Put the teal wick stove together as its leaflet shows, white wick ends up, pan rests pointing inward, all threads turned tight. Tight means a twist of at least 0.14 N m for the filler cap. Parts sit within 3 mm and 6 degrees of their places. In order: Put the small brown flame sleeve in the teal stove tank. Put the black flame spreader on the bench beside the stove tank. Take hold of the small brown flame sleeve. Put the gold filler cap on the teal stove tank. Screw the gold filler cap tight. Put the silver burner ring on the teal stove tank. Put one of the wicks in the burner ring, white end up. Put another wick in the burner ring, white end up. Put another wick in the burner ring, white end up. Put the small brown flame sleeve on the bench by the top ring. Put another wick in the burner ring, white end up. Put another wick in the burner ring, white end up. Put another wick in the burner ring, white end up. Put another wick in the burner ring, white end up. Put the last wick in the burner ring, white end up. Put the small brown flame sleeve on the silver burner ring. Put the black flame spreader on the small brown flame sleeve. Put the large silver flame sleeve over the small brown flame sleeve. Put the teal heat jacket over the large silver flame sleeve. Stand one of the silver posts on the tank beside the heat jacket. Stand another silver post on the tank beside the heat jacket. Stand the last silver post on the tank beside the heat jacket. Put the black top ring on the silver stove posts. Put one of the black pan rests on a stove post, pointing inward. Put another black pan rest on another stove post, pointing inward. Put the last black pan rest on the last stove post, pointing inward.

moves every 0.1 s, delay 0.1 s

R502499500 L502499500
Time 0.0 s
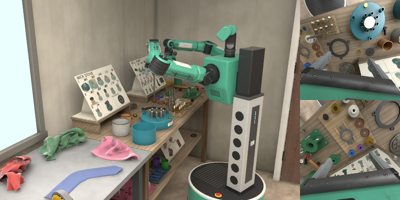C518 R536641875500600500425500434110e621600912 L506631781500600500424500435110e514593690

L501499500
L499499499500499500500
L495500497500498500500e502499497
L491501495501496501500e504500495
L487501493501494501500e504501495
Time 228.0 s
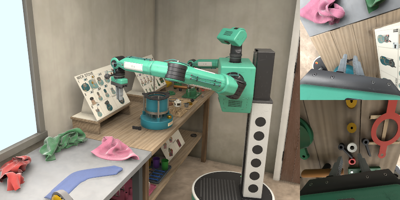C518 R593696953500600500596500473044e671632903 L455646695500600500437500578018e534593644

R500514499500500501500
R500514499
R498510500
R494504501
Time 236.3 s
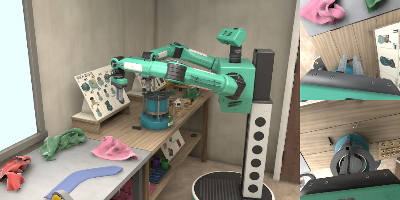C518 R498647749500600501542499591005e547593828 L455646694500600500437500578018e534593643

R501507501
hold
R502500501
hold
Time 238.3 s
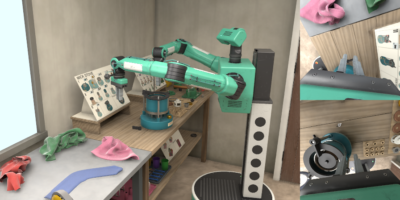C518 R516643773499600499539501592022e558589853 L455646694500600500437500578018e534593644

R534505545501498499500
R534505546500498499504
R534505546e536508542
R534505545500498500500
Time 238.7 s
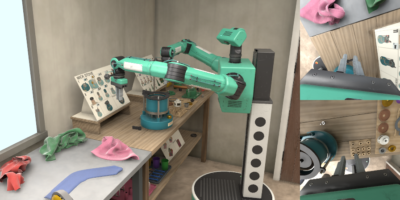C518 R530645793500600500536501593026e571592873 L455646694500600500437500578018e534593643

R533506545
R533507546501498499505
R533507546501498499500
R532507545500498499500
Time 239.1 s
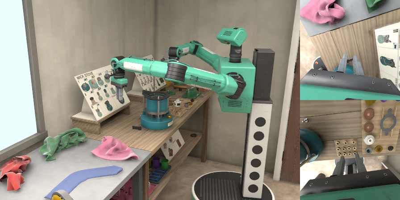C518 R544648812500600500533500594031e590597890 L455646694500600500437500578018e534593643

R532507545500498500500e553517526
R532507546501498500504
R532507546501498499500
R531508546500498499500
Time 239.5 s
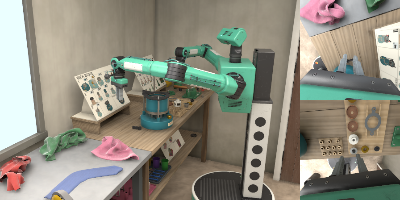C518 R558652832499600500531500595035e614605902 L455646694500600500437500578018e534593644

R530509545500498500500
R530509546501498500505
R530509547501498500500
R529510546501497499503
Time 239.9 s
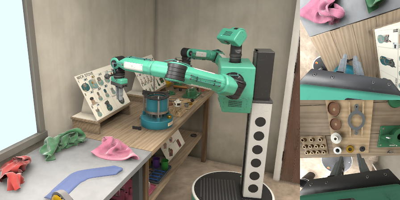C518 R570656853499600499528501596040e640618908 L455646695500600500437500578018e534593644

R528510546501497499500
R527510546501498500503e546523489
R527511547501498500500
R527511547500497500503
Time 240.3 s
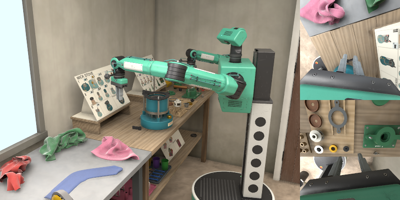C518 R582661873500600500524501597046e664628905 L455646695500600500437500578018e534593644

R526512547500497500500
R525513547501498500503e532504486
R524513547501498500500e529493487
R523514548501497500503
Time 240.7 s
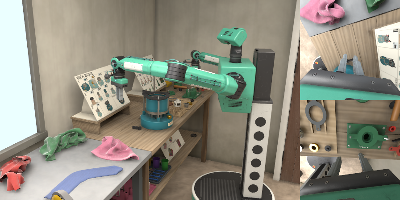C518 R593667894500600499520501598052e682635898 L455646695500600500437500578018e534593644

R521515548501497500500
R520516549501497500504e510500494
R518517548501496500500e507501496
R517518548501496500504e501502499
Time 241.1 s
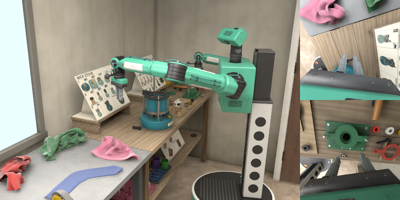C518 R602674916500600499515501599059e691633894 L455646695500600500437500578018e534593644

R514520548501497500500e497499502
R511522547501497500504e492498505
R509525546501496500500e487497508
R506526545501496500504e483497510
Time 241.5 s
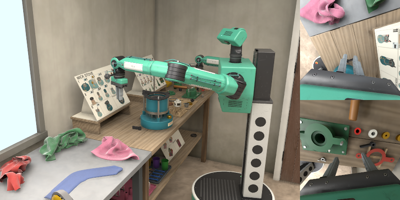C518 R608684937500600499510501600067e691633894 L455645695500600500437500578018e534593644

R503527539501497500500e482497510
R500523530502497501500e482497510
R499514517e489497506
Re494500503
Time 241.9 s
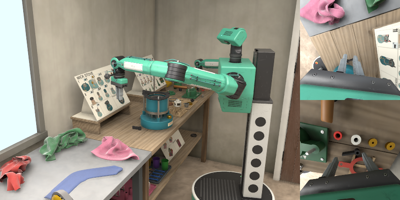C518 R609695953500600500505500600071e684632897 L455646695500600500437500578018e534593644

hold
R499498499500500500500
hold
hold
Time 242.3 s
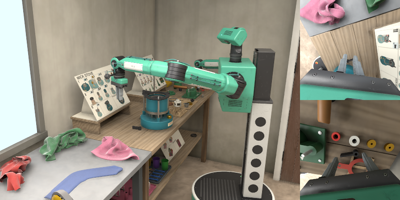C518 R609696953500600500505500600071e683632898 L455646695500600500437500578018e534593644

hold
R501498499
R501498498
hold
R500498498
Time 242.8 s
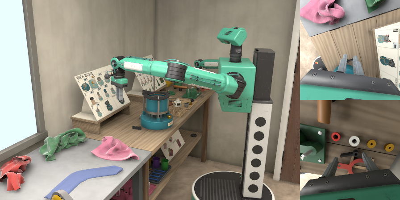C518 R608696953500600500505500600071e683632898 L455646695500600500437500578018e534593644

hold
hold
R501498499
R501501499
R500508499
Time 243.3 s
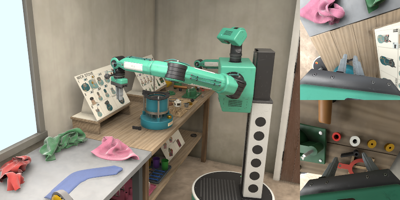C518 R608696953500600500505500600071e683632898 L455646695500600500437500578018e534593644

R500513499
R501515499501500501500
R501512499
R501506499500500500500
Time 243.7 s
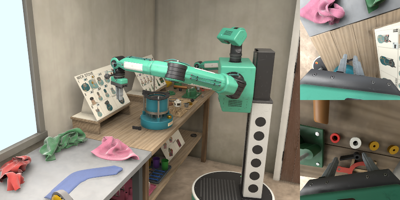C518 R608701953499600500505500600071e683632898 L455646695500600500437500578018e534593644

hold
hold
R501498499500500500460
R501498499500500500460
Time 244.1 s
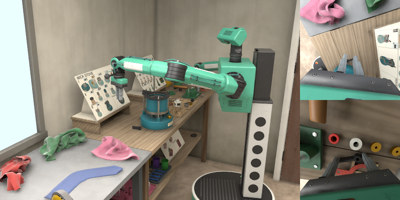C518 R608703953500600500505500600071e682631898 L455646695500600500437500578018e534593644

R501499499500500500460
R501499499500500501490
R501499499500500501490
R501499499500500500490
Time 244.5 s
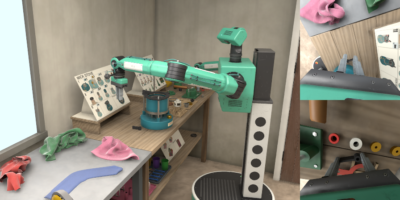C518 R608703953499600500505500600060e683631898 L455646695500600500437500578018e534593644

hold
hold
hold
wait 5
R500483498e502501499
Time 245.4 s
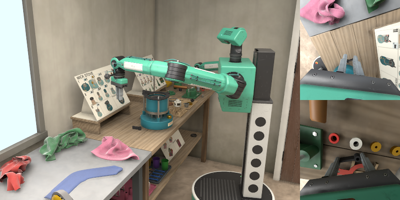C518 R608703953499600500505500600060e683631898 L455646695500600500437500578018e534593644

R498466495500501500500e504501498
R495458486500502500500e504501498
R491458476500503500500e502501499
R487462467500504500500e502500499
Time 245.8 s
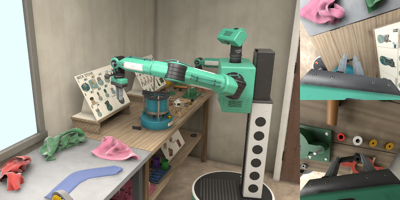C518 R607689949499600500507500600060e685632897 L455645695500600500437500578018e534593644

R484466461500505500500e500499500
R482470456500505500500e498500501
R481473454499506500500e494500503
R481476452499506500500e492500504
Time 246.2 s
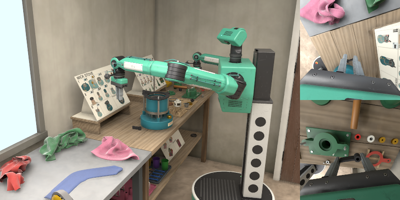C518 R600675931499600501514499599060e686632896 L455646695500600500437500578018e534593644

R481478451499506500500e491497505
R480480451499506500500e486498507
R480481450499506500500
R479482450500507500500
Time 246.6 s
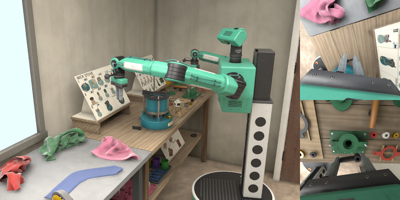C518 R591666911499600501523500597060e683632898 L455646695500600500437500578018e534593644

R480484449499507500500
R480484449499506500500
R479485449499506500500
R479486448499506500500
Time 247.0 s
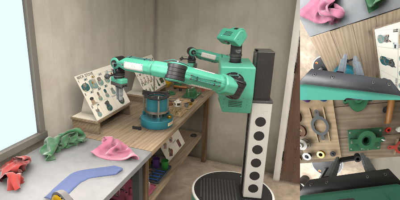C518 R583659889499600501533500594060e674629902 L455646695500600500437500578018e534593644

R479487449499507500500
R479487449500507500500
R479488448500506500500
R480488448499506501500
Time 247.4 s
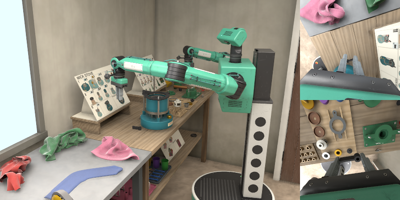C518 R574654867500600501542499591060e657624906 L455646695500600500437500578018e534593644

R480489448499507501500e447481501
R479489448499507500500
R479489449499506500500
R480491448499506500500
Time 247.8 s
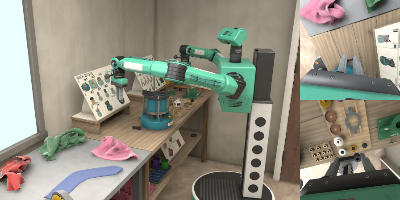C518 R565649845499600500551500586060e634616907 L455645695500600500437500578018e534593644

R480491448500506500500e441477486
R479491448500507500500
R479492448500507501500
R480493448499506501500
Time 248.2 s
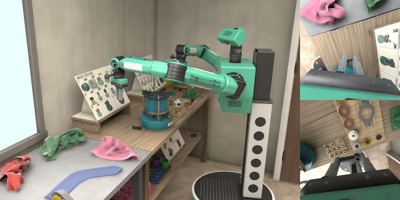C518 R556646823500600501560499580060e608606901 L455646694500600500437500578018e534593644

R480493449499506500500
R480494449499507500500e450483465
R480495449499507500500e454482462
R480495448500507501500
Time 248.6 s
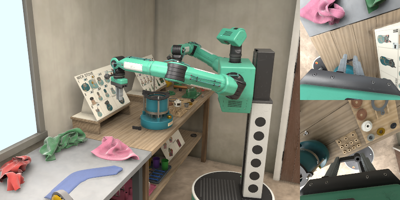C518 R547643800500600500568500574060e585599887 L455646694500600500437500578018e534593644

R480495449500506501500
R480497450499506501500
R480498450499507501500
R480499450499507501500
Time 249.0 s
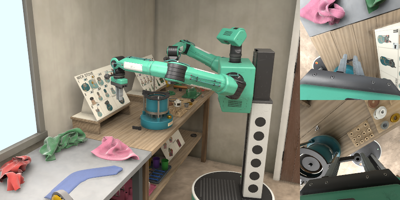C518 R538642778500600500575500567060e567592868 L455646694500600500437500578018e534593643

R480501450500506500500
R482503456500505500500
R485504464499505501500
R492503481
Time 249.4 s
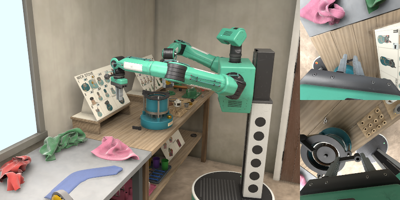C518 R529643757500600501580499560060e555590848 L455646694500600500437500578018e534593643

R498501495
hold
R501499502500500500500
hold
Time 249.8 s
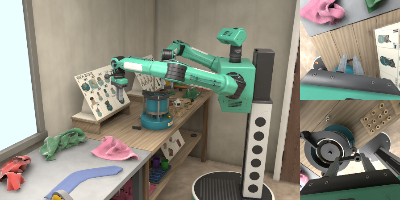C518 R528644754499600500581501558060e553591843 L455646694500600500437500578018e534593643

R497502501
R493505502
R495506502
R499506502
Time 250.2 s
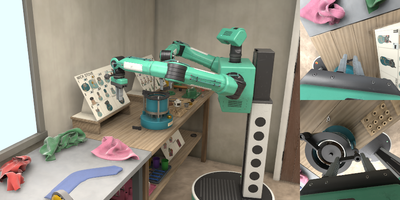C518 R526645754500600500581500558060e552591843 L455646694500600500437500578018e534593643

R501507501
R502508501
R502508501
R501507501e499502499
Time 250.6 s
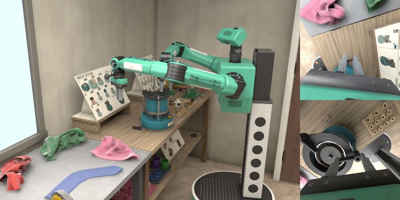C518 R526649754500600500581500558060e551593843 L455646694500600500437500578018e534593643

hold
R501500500
hold
hold
R501500501500500500511 L506505506500497500505
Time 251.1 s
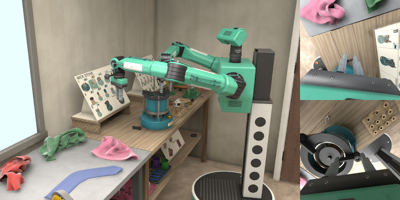C518 R526650754500600500581500558060e551593843 L455646694500600500437500578018e534593643

R501498501 L511514512500493500514
R502487502 L515527517500491500500
R503474505 L518538520500489500509e497511500
R506470512 L520544521500488500500e495513502
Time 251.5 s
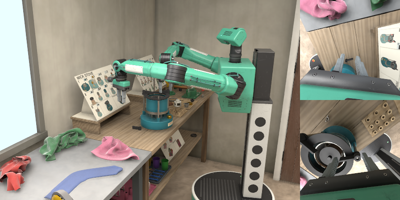C518 R526648754500600500581500558071e552592843 L459652698500600500431500572032e534595642

R509471521 L521545522500488500510e494515504
R513477531 L520545523500488500500e493516506
R516484539 L521544524501487500510e492516508
R518494544 L522543525501486500500e492515510
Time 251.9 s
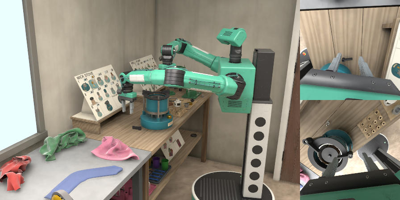C518 R529637762500600500581500558071e557587851 L467672708500600500419500558051e532601643

R518502544 L523541525500486500510e492515512
R515508537 L522534524500487500500e492513513
R512511529 L519527521500489500500e493510513
R508508516 L511514512501493500500
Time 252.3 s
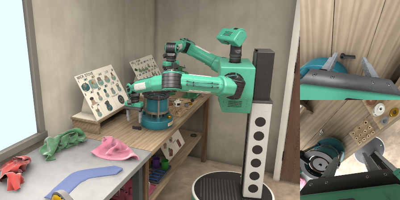C518 R536637780499600500581501558071e567590867 L476691719500600500408500540071e529606647

L505504504
hold
hold
hold
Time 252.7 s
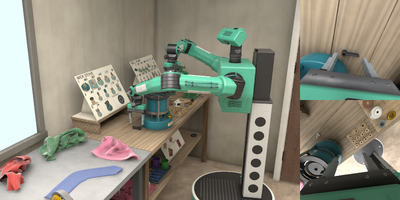C518 R537639784500600500581500558071e570592871 L479694722500600501406500534071e528607649

L501499500
R501500501
R501500502 L501499500
hold
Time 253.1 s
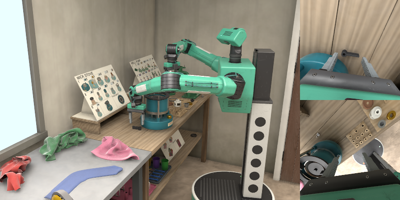C518 R537639785500600500581500558071e570592871 L479694722500600501406500534071e528607649

hold
hold
L501506502
L501514503
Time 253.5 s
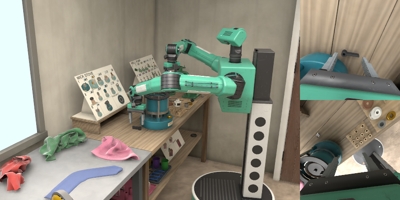C518 R537640785500600500581500558071e570592871 L479694722500600501406500534071e528607649

L501519502
L501518501
L501511500
L501503500
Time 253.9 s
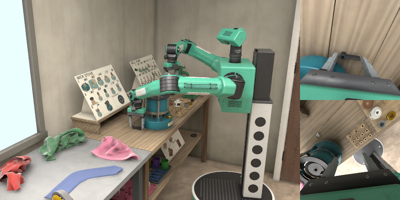C518 R537640785500600500581500558071e570592871 L479702723501600501406500534071e526612651

hold
L501499500500500500460
L501499500500500500460
L501499500500500500460
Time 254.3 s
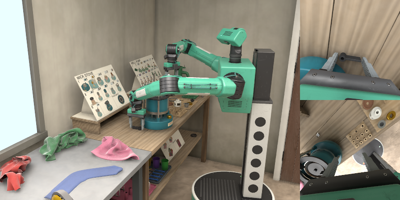C518 R537640785500600500581500558071e570592871 L479703723501600501406500534067e526612651

L501499500500500500490
L501499500500500500490
L501499500500500501490
hold
hold
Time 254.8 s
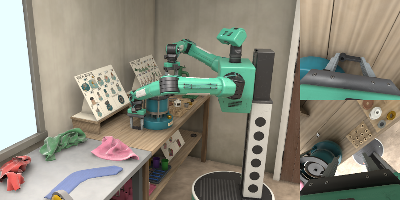C518 R537640785500600500581500558071e570592871 L479703723500600501406500534061e526612651

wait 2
L501482500e501490501
L502464500e503481499
L503451500500501500500e505478496
L504447500500503499500e506478496
